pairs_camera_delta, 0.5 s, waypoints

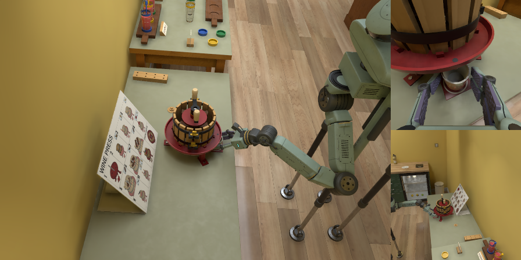R 112 52 1491, -75 12 65, 43 -65 62, 64. Base. Camera 1180, 6 -66 -74

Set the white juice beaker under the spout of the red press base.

position x=+50 y=-17 z=-68 rotation rx=+0.3 ry=+0.2 rz=-0.3 grip=+16
